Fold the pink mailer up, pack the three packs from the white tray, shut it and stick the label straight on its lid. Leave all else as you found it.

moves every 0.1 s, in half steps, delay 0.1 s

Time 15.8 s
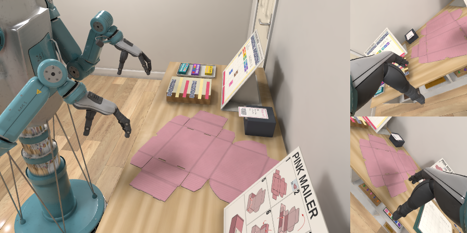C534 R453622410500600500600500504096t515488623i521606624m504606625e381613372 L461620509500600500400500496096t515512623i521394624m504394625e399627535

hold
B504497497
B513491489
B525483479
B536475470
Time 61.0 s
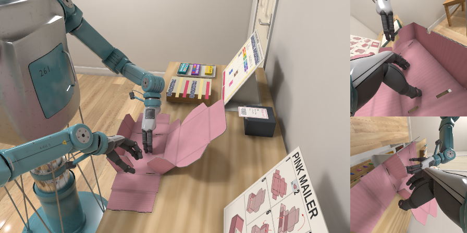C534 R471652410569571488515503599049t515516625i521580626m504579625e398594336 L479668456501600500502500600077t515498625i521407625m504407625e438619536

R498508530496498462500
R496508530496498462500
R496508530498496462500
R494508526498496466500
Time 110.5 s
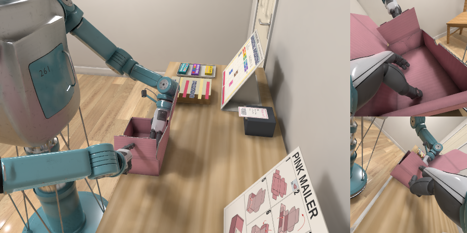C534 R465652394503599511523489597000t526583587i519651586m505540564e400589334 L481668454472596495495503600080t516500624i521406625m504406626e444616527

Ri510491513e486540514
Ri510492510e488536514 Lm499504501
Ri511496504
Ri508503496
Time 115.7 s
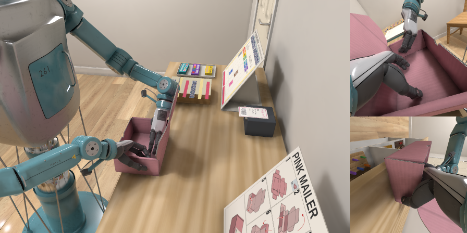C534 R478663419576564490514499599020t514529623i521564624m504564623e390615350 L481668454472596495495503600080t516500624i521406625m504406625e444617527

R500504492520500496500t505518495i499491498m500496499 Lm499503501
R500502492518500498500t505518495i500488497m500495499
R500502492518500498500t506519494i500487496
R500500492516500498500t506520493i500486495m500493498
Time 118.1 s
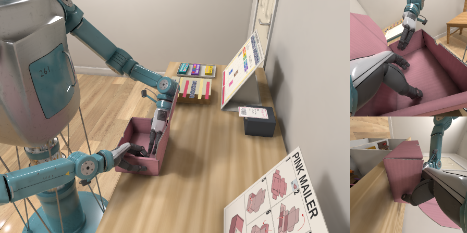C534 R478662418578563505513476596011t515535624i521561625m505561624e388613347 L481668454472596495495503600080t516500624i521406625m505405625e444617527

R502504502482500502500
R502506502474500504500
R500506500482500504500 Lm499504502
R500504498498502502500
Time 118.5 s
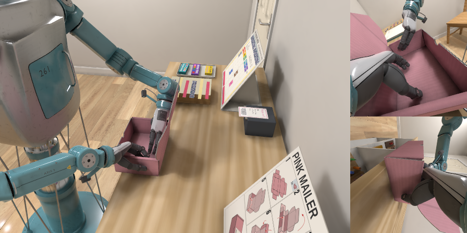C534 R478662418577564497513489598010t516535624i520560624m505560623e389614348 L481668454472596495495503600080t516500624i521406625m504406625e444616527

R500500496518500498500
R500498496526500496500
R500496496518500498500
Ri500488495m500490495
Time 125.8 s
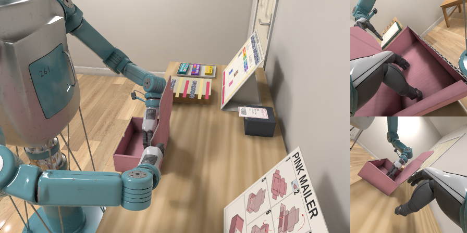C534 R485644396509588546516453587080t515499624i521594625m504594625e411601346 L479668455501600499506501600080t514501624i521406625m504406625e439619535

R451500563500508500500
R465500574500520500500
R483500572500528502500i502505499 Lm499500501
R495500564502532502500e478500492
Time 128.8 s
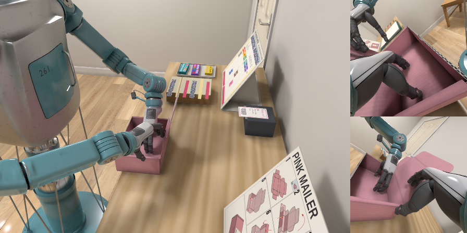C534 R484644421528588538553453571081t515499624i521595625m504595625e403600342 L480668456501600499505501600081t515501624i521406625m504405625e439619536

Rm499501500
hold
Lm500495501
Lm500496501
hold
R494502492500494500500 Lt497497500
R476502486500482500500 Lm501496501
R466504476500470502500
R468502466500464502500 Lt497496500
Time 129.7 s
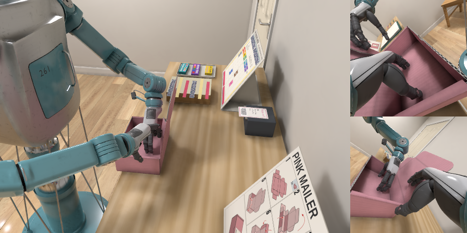C534 R480644418523588541544453577081t515499624i521595625m503595625e401601341 L480668456501600499505501600081t515501624i521406625m504405625e439619536

R463498458498466502500 L496504504
R447492453490472504500m500499500 L494478508m500497501
R434488465480480508500m501499500 L488446508502500502500t500500501
R434484489474490510500 L486414506498496500500t502502500m500503499
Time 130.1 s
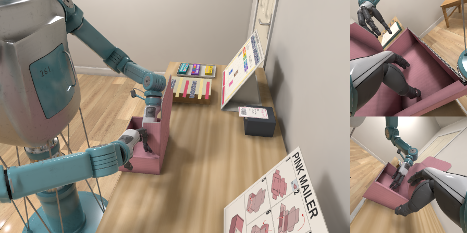C534 R469642410513592538529460587081t515499624i521595625m503595625e397597337 L478663457500600500505500600079t513498624i521406625m504402626e440618538

R452484527470496512500 L486404510494496500500t502503500m500504499
R477484564468500514500 L488404520490496502500
R499488586468504512500e582498533 L495426546486496502500
R507494594472504510500e591510549 L509462580482498502500t501501500
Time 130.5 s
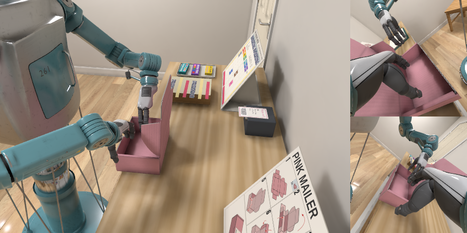C534 R462640420505599516530483594081t515499624i521595625m504595625e405592338 L476644461501600493501507600080t514500624i521406625m504405625e440614546

R511506592478504508500 L517490604480500502500
R513520588484502506500 L521500612478500502500
R515534578488500504500 L523502612478500502500
R513548568492500502500 L523502610480500502500
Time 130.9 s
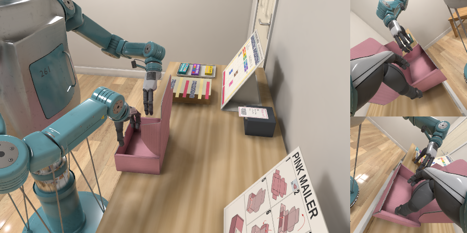C534 R465643438500600502532498595081t515499624i521595625m504595625e421598352 L480642483500597477501523597080t515501624i521406625m504405625e430610564

R511564550 L527502606480500500500
R506580526498500500500 L533504602480500500500
R504584508 L555504579482500502500
R502584502 L584506539486500502500
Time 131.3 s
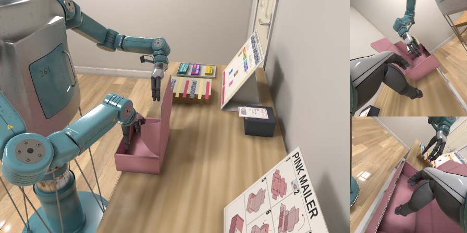C534 R466659445500600500532500595081t515499624i521595625m504595625e423605361 L488643504500593463501537593080t515501624i521406625m504405625e426607569

R502570500 L602508501488502500500
R502550500 L600508477490502500500
R500528500 L575506457492504500500
R498516498 L535504438496508500500
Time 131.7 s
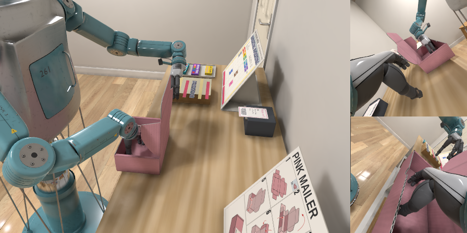C534 R467669445501600501532499595080t515498624i521595625m504593625e421609363 L506644501499589454502546589080t515501624i521406625m504405625e442607554

L511504444498508500500
Rt501502501m500503501 L502502470
hold
hold
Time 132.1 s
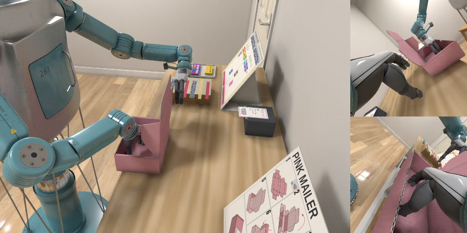C534 R467669445501600501532499595080t515498624i521595625m504592625e421609363 L508644494497588453505547588080t515501624i521406625m504405625e445607549

Rm499504501
hold
Rt501502500m499505501
L500502500
Rt501503500
Rm499506501 L502502500
hold
Rm499506502
hold
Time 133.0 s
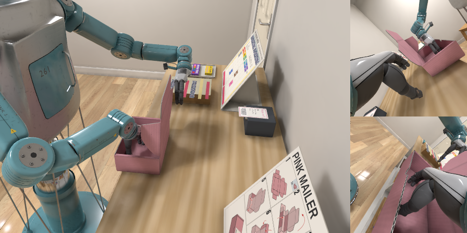C534 R467669445501600501532499595080t515499624i521595625m504593625e421609363 L507644494497588453505547588080t515501624i521406625m504405625e445608549

Rm499506501 L498500500500502500500
Rt501503501m499507501 L476500502500506500500
L450502503500510500500
Rt502503501 L434500495500508500500
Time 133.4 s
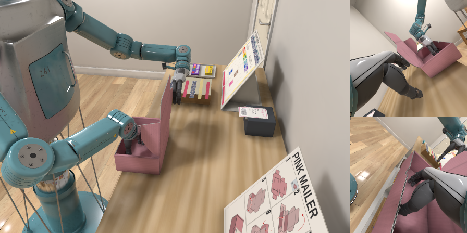C534 R467668445501600501532499595080t515499624i521595625m504593625e421609363 L502644494495589454509546588080t515501624i521406625m504405625e442609552

L428500479
Rm499508501 L433500457498492500500i501499500
L441500441498482500500
L459500435498472502500i503495500
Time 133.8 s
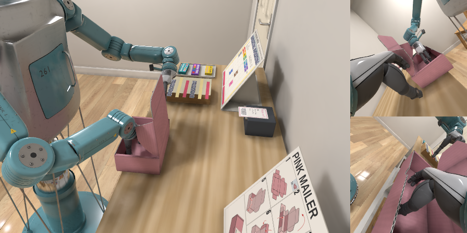C534 R467668445501600501532499595080t515499625i521595625m504594626e421609363 L489644486499589454504546589078t515501624i520408626m504407625e430614558

L475502438500468502500
Rm499508500 L491502444500466500500i500499500m501495500
L501502452500466500500i499501500m500495500
Rm499507500 L510500462498466500500i499501500m500495500
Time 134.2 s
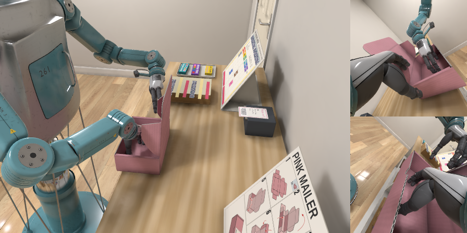C534 R467668445501600501532499595081t515500625i521595625m504596625e421609363 L486644475509589455482546587080t515501624i522405625m505407625e422618559

L518500468498468498500
Rt500503500i500498500m500501500 L526500478500480498500e504504488
Rt500507501i500495501m500498500 L530500490500492500500m499496500
Ri500494501m500497500 L522500496
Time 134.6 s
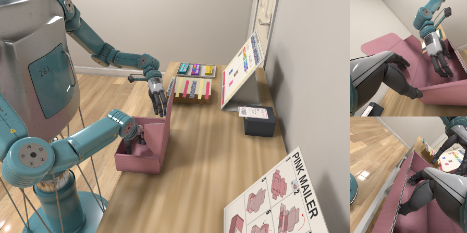C534 R467669445501600501532499595080t515500625i521593625m503597625e421608363 L490644471516588456469547583080t515501624i521406625m505405625e422620556

Ri500497500
Rt500506500 L504500500
Rt500507500i500498500
hold
Rt500506501i500500501 Lm498497500
Rt500504500i500501500
Rt500503501
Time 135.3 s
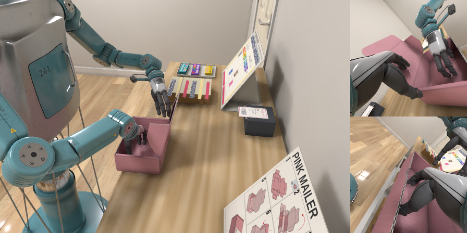C534 R467669445501600501532499595079t515499624i521591626m503596625e421608363 L491644470516588456469547583080t515501624i521406625m504406625e423620556

hold
Rt501502501i500502500
Rm501499500
hold
Rt501505500i500499500m501498500
Rt501507500i500497500
Rt501508500
Rt501506501 Lm498497499
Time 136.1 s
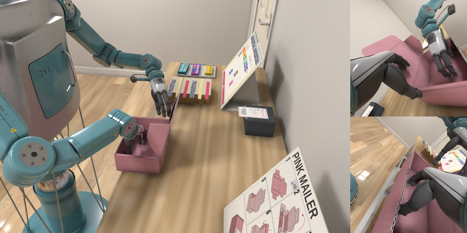C534 R467669445501600501532499595080t515499624i521592625m504595625e421608364 L491644470516588456469547583080t515501624i521406625m504405625e423620556

Rt501505501i500499500
Rt500504501
Rt501503500 Lm498498500
Ri500501500m500499501
Rt501502500
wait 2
Rt500501501 L490502514500512500500t500494500i500505500m500506501
L478502526500526500500t500489500i500511500m500512501
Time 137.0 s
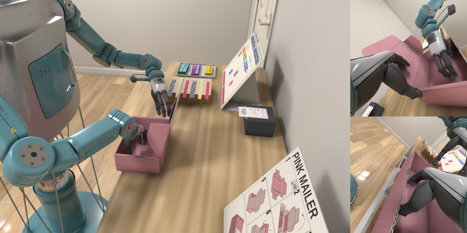C534 R467669445501600501532499595080t515499624i521593625m504595625e421608364 L491644470516588456470547583080t515501624i521406625m503405625e423619557

L478502538500534500500t500488500i500511500m501512500
R498512494 L479500544502536500500t500489500i500511500m500511500
R498490494t501504500i500499500 L471494554508532502500i500504500m500502500
R500462494500496502500t501505500i500498500m500498500 L459490565516524502500t501483498i500511499m500505499
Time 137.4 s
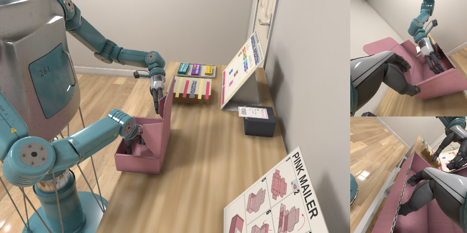C534 R467668445501600500532499595080t515499625i521593625m504595625e421608363 L486644478506589454490546588054t515488624i521419626m504419625e424615561

R500426494502494500500t500499500i500501500m501500500 L455488575520510504500t502473494i499517497m500509498
R494406492504494498500 L461488582520494504500t501476495i499516497m500510498
R478408498504490498500m500501500e510460470 L489490584516480506500t499510502i500494501m500499501
R462422510502482496500 L515494584512470508500t498520504
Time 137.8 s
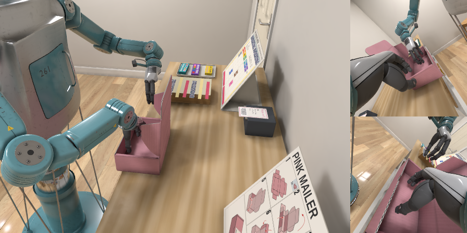C534 R466653444501600502528497596079t515499625i521594625m505594625e423601358 L477641495502594466492534594017t517463620i520435623m504427624e418606575

R440454525498476494500 L529498584508464508500
R426488537494472494500 L531498584508462506500
R436528537494476494500 L531498584508462506500
R460560527496482496500 L533498584508464506500
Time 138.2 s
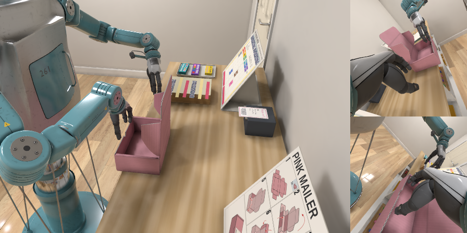C534 R453646449506600501511499599080t515499625i521594625m504594625e424601359 L483641513505596473466527590048t515485625i521421626m504421625e412597582

R486582512498490498500 L533498584508464506500
R504586504 L533496584508462506500
R518562498 L531496582508462506500
R528530496 L531498582508464508500e496458518
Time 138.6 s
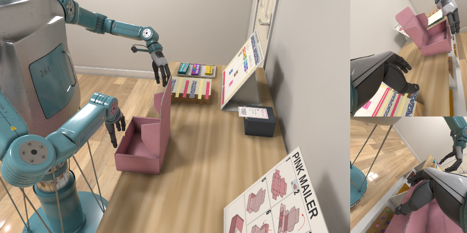C534 R451662452507600499505500600080t515499625i521594625m504594625e422607363 L490640531507598480441520579049t515485625i521421626m504421625e409589587

R540508495 L533498584510464508500
R548502493500502500500 L533496584510462506500
R552500493 L533498584508462506500
R552500493 L533498584508464506500
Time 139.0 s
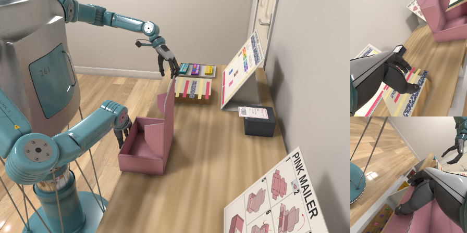C534 R460664451507600500506500600080t515499625i521594625m504594625e425606365 L497639549506599487422512561049t515485625i521421626m504421625e409582590

R550500493500502500500 L533496584508464506500
R546500495 L533496584510462506500
R534500496500502498500 L533498582510462506500
R518496496500502498500 L533498582508464506500
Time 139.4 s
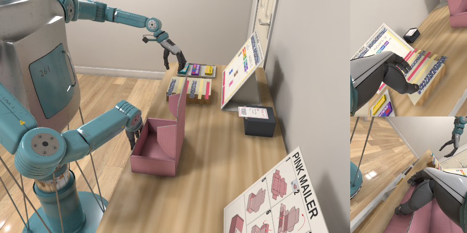C534 R470664449507600500506500600080t515499625i521594625m504594625e428604368 L504639567503600494408505538049t515485625i521421626m504421625e411579590

R490480494502504500500 L529498576508466506500
R466464488504510500500 L525498566508470504500
R462448466508520502500 L516498538506482502500
R473438444510530502500
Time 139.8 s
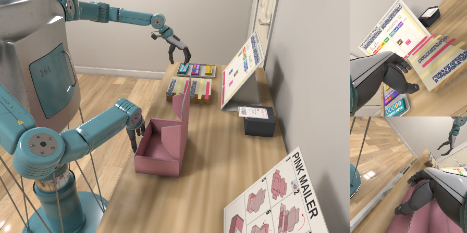C534 R467659447507600501512498599080t515499625i521594625m504594625e424603360 L509638583500600499401500516049t515485625i521421626m504421625e415581589

R479434432512534502500 L500500500
R479434432514536504500
R481438432514536504500e439464429
R481444428512536502500
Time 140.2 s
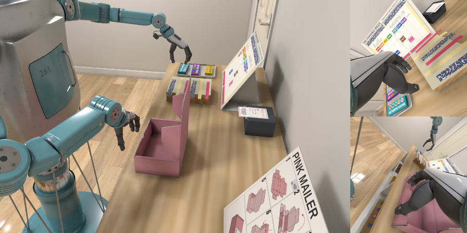C534 R462645434507599509537489592080t515499625i521594625m504594625e412597344 L510638583500600500401500515049t515485625i521421626m504421625e415581589

R483458418508536498500
R483472408506536496500
R483482404506536496500
R485488402504536494500
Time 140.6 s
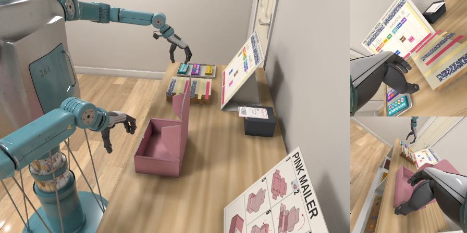C534 R459636416511599513559483579080t515499625i521594625m504594625e394587332 L510638583500600500401500515049t515485625i521421626m504421625e415581589

R487492402504536494500
R487492402504536494500
R487490402504536494500
R489490402502536494500
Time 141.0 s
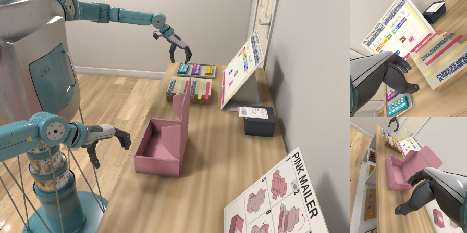C534 R456634395519597512577477560080t515499625i521594625m504594625e376573325 L510638583500600500401500515049t515485625i521421626m504421625e415581589

R489492404502536494500
R491492406504536494500
R491492406504536494500
R493492406504536494500
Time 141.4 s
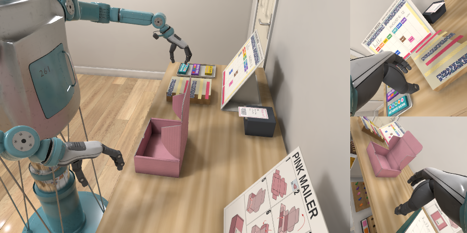C534 R454632374526596508589472537080t515499625i521594625m504594625e366558325 L510638583500600500401500515049t515485625i521421626m504421625e415581589

R495490406504536494500
R495490408504536494500
R495492414504534494500
R497492428502530494500
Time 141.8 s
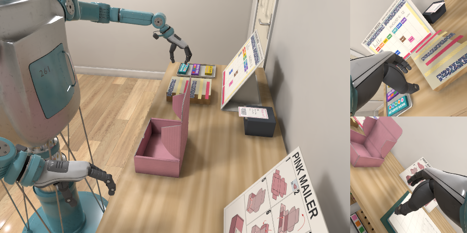C534 R453630355532595504594468513080t515499625i521594625m504594625e359552327 L510638583500600500401500515049t515485625i521421626m504421625e415581589

R499496456502518496500e480502504
R500498484e490506502
hold
hold
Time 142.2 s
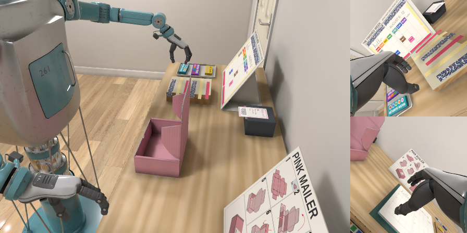C534 R453629347535594502594465502080t515499625i521594625m504594625e356553327 L510638583500600500401500515049t515485625i521421626m504421625e415581589

hold
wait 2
R498500500 L500500502
hold
hold
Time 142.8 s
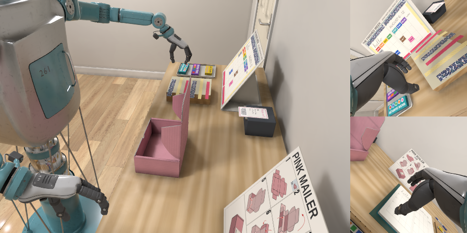C534 R453629347535594501594465502080t515499625i521594625m504594625e356552327 L510638583500600500401500515049t515485625i521421626m504421625e415581589

hold
B501503500
B505513500
L500500502 B510527500
B515539499
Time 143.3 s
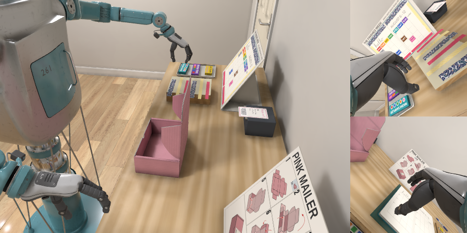C534 R455629351535594502594465502080t515499625i521594625m504594625e359552332 L512638588500600501401500515049t515485625i521421626m504421625e418581594

B518548499
B520554499
B520555499
B519551499
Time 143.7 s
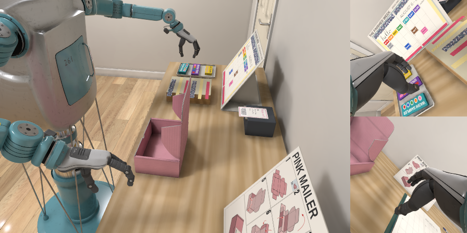C534 R467629373535594501594465502080t515499625i521594625m504594625e371552354 L525638610500600500401500515049t515485625i521421626m504421625e430581615

B516544499
L498498496 B512533499
B508520500
R498500496500500500500 B503507500
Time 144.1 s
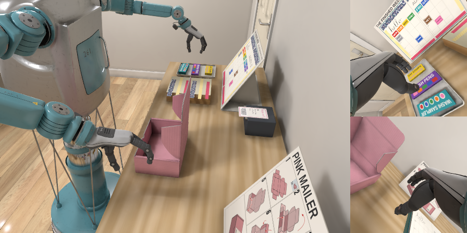C534 R476629388535594501594465502080t515499625i521594625m504594625e378552368 L533639624500600500401500515049t515485625i521421626m504421625e439581629

hold
hold
hold
hold
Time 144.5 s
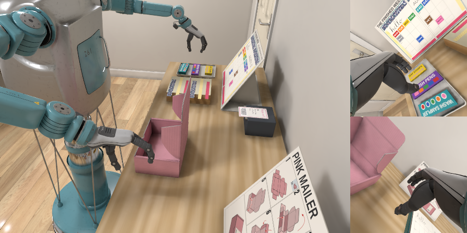C534 R475629387535594501594465502080t515499625i521594625m504594625e378552368 L533638623500600500401500515049t515485625i521421626m504421625e438581629

hold
hold
hold
hold
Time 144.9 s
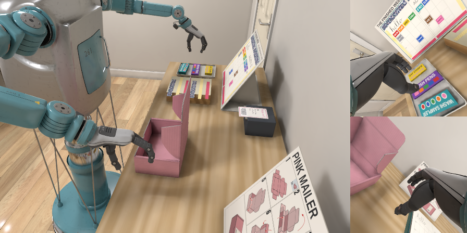C534 R475629387535594501594465502080t515499625i521594625m504594625e378552368 L533638623500600500401500515049t515485625i521421626m504421625e438581629

L502524502
L506546504
L508562506
L508564508
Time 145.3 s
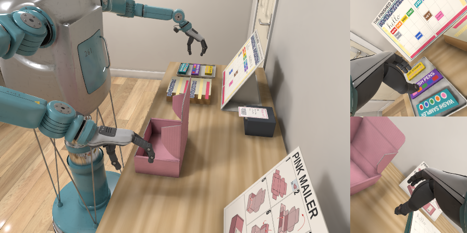C534 R475629387534594501594466502080t515499625i521594625m504594625e378552368 L534646624500600500401500515049t515485625i521421626m504421625e440586627

L506564508500502500500
L506556506
L506532504
L502512502
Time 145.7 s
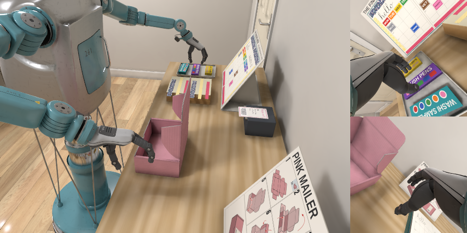C534 R475629387534594501594466502080t515499625i521594625m504594625e378552368 L535657626500600500401500516049t515485625i521421626m504421625e443593623

hold
hold
hold
L500520500
L498540500
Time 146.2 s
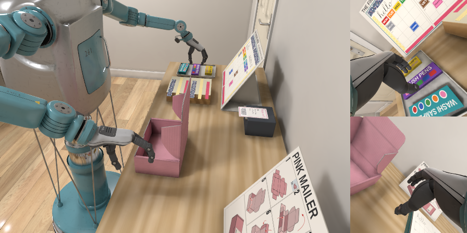C534 R475629387534594501594465502080t515499625i521594625m504594625e378552368 L535659626500600500401500516049t515485625i521421626m504421625e443594622

L498550500
L500544502
L500528502
L500510500
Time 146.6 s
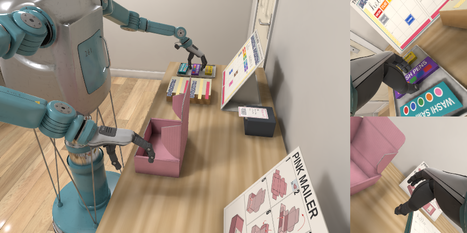C534 R475629387534594501594466502080t515499625i521594625m504594625e378552368 L535667626500600500401500516049t515485625i521421626m504421625e445599619

hold
hold
hold
Lt500493500i500505500m500505500
hold
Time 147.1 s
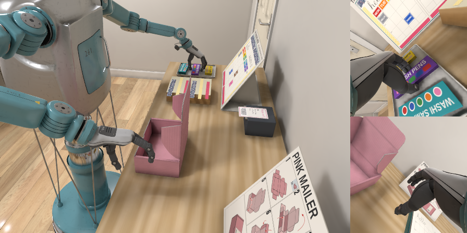C534 R475629387534594501594466502080t515499625i521594625m504594625e378552368 L535668626500600500401500516047t515484625i521422626m504422626e445599619

Li500506500m500505500
Lt500499500i500506500m500505500
Lt501495499i500503499m500502499
Lt501487497i500507498m500503498
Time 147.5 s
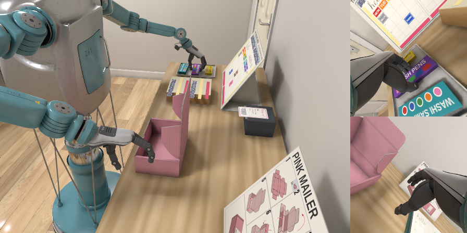C534 R475629387534594501594466502080t515499625i521594625m504594625e378552368 L535668626500600500401500516039t515481625i521427626m504427626e445599619

Lt502479495i500510497m500504498
Lt501479495i500512497m500506498
hold
Li499513498m500507499
